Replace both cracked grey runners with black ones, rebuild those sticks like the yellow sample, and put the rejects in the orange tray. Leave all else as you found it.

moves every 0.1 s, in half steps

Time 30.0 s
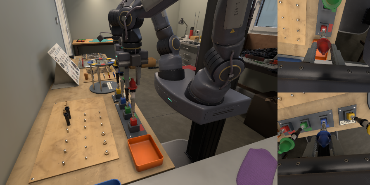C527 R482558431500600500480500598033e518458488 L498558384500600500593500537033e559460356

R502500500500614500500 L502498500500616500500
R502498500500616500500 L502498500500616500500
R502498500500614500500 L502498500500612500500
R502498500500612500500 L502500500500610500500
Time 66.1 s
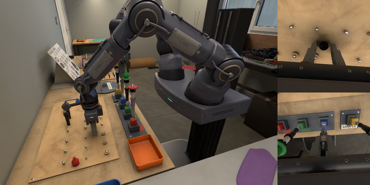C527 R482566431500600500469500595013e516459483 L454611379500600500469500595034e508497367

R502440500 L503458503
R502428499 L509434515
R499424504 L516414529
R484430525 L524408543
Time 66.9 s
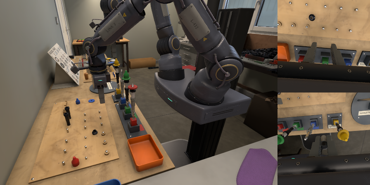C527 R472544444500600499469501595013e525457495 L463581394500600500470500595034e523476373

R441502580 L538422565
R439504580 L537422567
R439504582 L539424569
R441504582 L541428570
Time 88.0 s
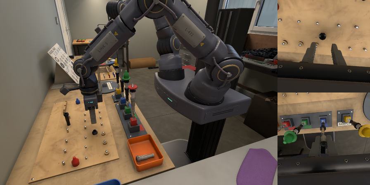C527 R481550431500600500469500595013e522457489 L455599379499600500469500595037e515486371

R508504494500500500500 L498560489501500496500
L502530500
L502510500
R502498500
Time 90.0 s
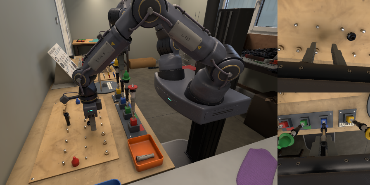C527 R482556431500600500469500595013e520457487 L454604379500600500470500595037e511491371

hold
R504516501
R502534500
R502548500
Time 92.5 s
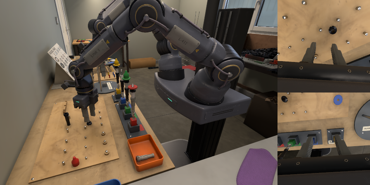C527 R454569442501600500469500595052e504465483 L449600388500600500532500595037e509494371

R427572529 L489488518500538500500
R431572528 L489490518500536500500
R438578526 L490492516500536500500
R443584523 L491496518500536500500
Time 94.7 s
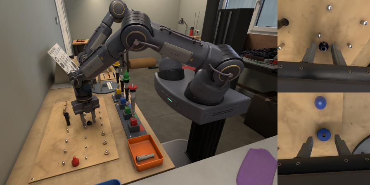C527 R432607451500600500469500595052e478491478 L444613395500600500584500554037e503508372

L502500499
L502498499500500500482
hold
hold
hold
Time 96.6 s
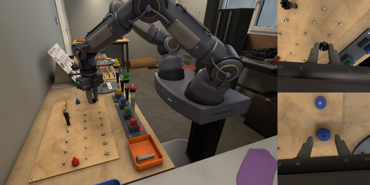C527 R432607451500600500469500595052e478491478 L452585403500600500557500582021e514486375

L539438534500464500500
L543440535500464500500
L541442535500464500500e534462512
L542442537500462498500
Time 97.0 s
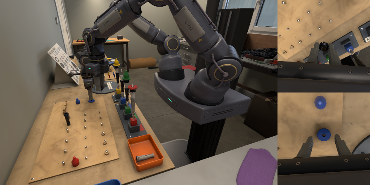C527 R432607451500600500469500595052e478491477 L460572410499600500533500594021e522476379

L542444537500462498500
L544446540500464500500
L544444540500464500500
L544446538500462500500
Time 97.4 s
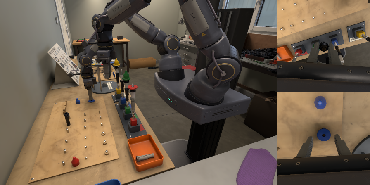C527 R432607451500600500469500595052e478491477 L469561419500600500506500600021e530469383

L546448540500462500500
L547450542500464500500
L546456538500466500500
L536474531500472500500
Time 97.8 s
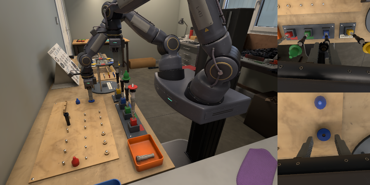C527 R432607451500600500469500595052e478491477 L477551427500600500482500598021e539463387

L529490524500478498500
L516498510
hold
L502500499
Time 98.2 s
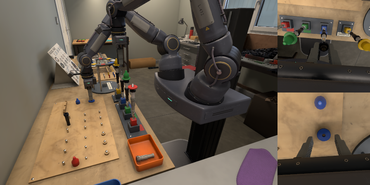C527 R432607451500600500469500595052e478491477 L481549431500600500470500595021e541462389

hold
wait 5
L508514500
L510530500
L508532500
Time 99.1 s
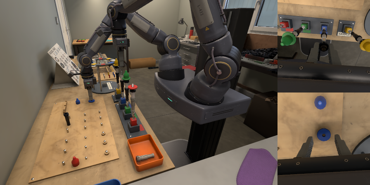C527 R432607451500600500469500595052e478491477 L482551431501600500470500595021e541462389

L504524499
L502518499
L502516499
L502510499
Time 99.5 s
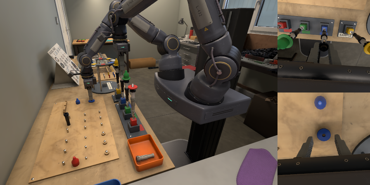C527 R432607451500600500469500595052e478491477 L482557431501600500470500595021e539463390

hold
hold
hold
R502512500 L502512500
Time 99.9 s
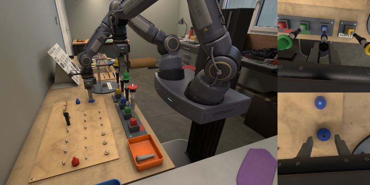C527 R432608451500600500469500595052e478491477 L482558431500600500470500595021e539463390

R502526500 L504526501
R502530500 L502530499
R502522499 L502524499
R502510499 L504514499
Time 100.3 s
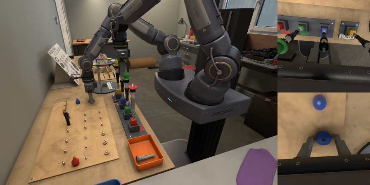C527 R432613451500600500469500595052e476495477 L482564431500600500470500595022e537465391

R502502499
hold
R502498499500500500482 L502500499500500500512
hold
hold
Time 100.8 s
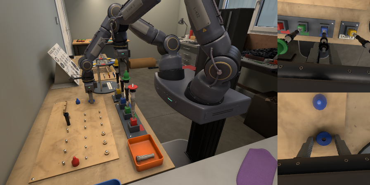C527 R432614451500600500469500595052e476495476 L483564431500600500470500595030e537465391

hold
hold
hold
R502496500 L502496499
R502488500500500500496 L502486499
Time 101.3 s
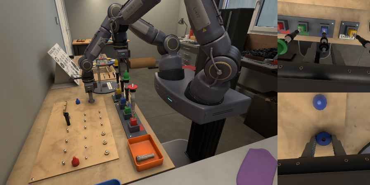C527 R432613451500600500469500595037e476495476 L483564431500600500470500595033e537465391

R502478499 L502472500
R502464499 L502454500
R504450499 L503442495500500502503
R514430493 L506436467
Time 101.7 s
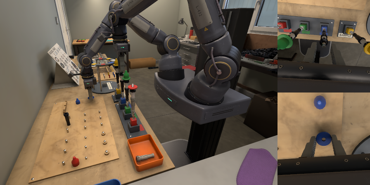C527 R432606451500600500469501595037e479490478 L483555431500600500470500595033e540463389

R530414487 L509440436
R546410480 L513460413
R558416475 L516480401
R564420473 L516494393
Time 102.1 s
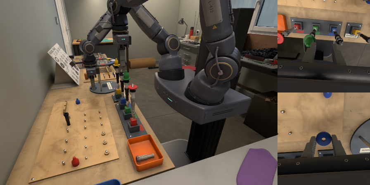C527 R440589447500600500469500595037e489477479 L485546414499600500470500595036e549458378

R567422471 L516498391
R569422472 L516500391
R569422472 L516498393
R569424472 L514498392
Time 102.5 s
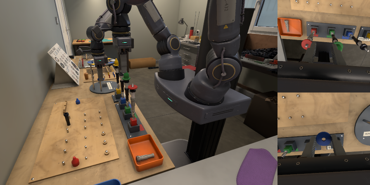C527 R454572441500600500469500595037e503466481 L488546391499600500470500595036e556457368

R569424472 L514500392
R566426473 L515500395
R568424473 L516498393
R568426473 L515498395
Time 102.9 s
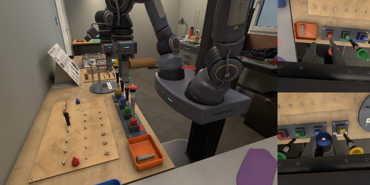C527 R467558436500600500469500595037e515459486 L490546371500600500470500595036e563457360

R564432474 L515500397
R553452478 L516500393
R539474483 L514498394
R523490491 L514498394
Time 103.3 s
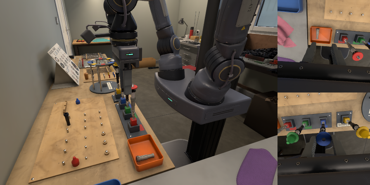C527 R479546431500600500469500595037e523457489 L493546349500600500470500595036e566458356

R509498498 L514498400
L513498421
L509500445
L505500472
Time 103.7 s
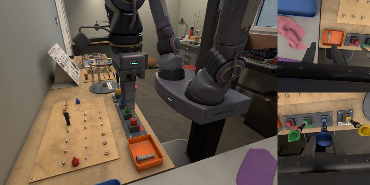C527 R480546430500600500469500595037e523457489 L496546329500600500470500595036e565459353

L502498490
hold
hold
hold
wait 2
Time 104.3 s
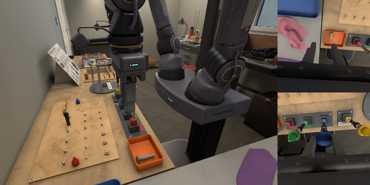C527 R480546430500600500469500595037e523457489 L496546327500600500470500595036e565459352

L501498504
hold
hold
hold
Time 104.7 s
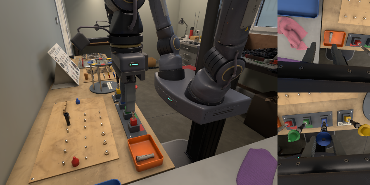C527 R480546430500600500469500595037e523457489 L496546328500600500470500595036e565459352

R509512504
R515526506
R513536505
R507540504
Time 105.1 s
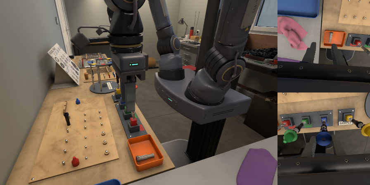C527 R482551431500600500469500595037e522457488 L496546328500600500470500595036e565459352

R504534501
R502522500
R501516502
R501514502
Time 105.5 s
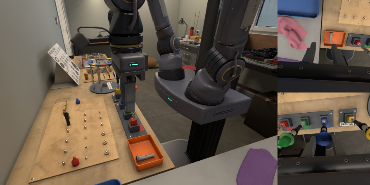C527 R482556431500600500469500595037e520457487 L496546327500600500470500595036e565459352

hold
R502502500
hold
hold
R501506502
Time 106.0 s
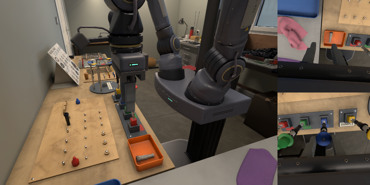C527 R483558431500600500469500595037e520457486 L496546328500600500470500595036e565459352

R501514502500500502511
R501512502
hold
hold
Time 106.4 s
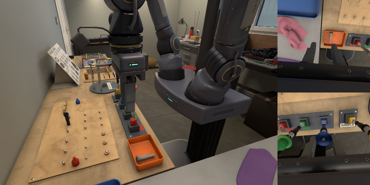C527 R483560431500600500469500595042e519458486 L496546327500600500470500595036e565459352

hold
hold
R502496500
R502476500
R502452499500500500503
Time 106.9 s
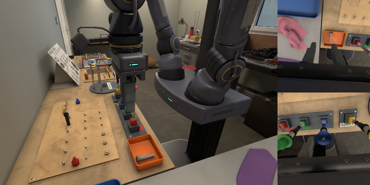C527 R483558431500600500469500595048e520457486 L496546327500600500470500595036e565459352

R509432482
R514428458
R522444433
R529464416 L500500500
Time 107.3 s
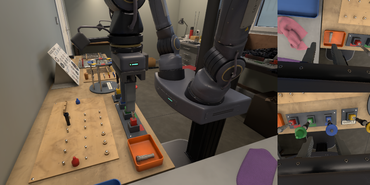C527 R485545423500600500469500595051e522456486 L496546328500600500470500595036e565459352

R531484407
R532494403
R532508405
R531518407
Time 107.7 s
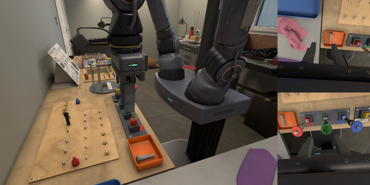C527 R491543403500600500469500595051e518458472 L496546327500600500470500595036e565459352

R530528411
R528532420
R521536441
R512532466
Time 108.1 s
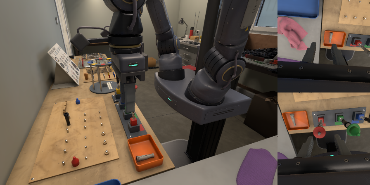C527 R497550386500600500469500595051e516462456 L496547327500600500470500595036e565459352

R505520487
hold
R501500502
hold
hold
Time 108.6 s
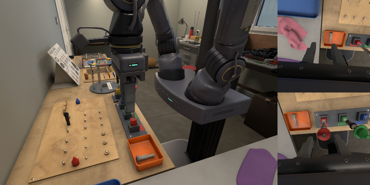C527 R498553383500600500469500595051e515463454 L496546327500600500470500595036e565459352

hold
R501498504
hold
R501498504
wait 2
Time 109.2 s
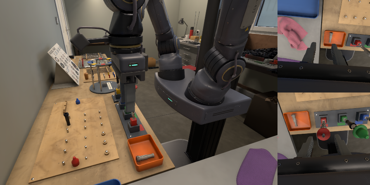C527 R498553384500600500469500595051e515463454 L496546327500600500470500595036e565459352

R501514502
R501530502
R501534502
R501528502
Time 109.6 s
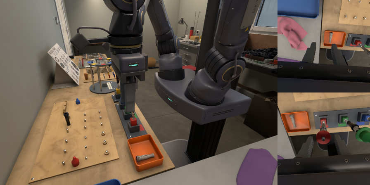C527 R498558384500600500469500595051e514464452 L496547327500600500470500595036e565459352

R501514502
hold
hold
R501498502500500500482
hold
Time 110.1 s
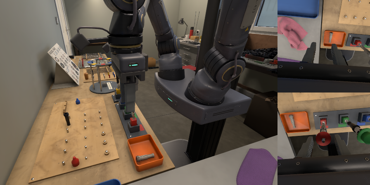C527 R498560384500600500469500595050e514465452 L496546327500600500470500595036e565459352

hold
hold
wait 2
R501494502
R501484502
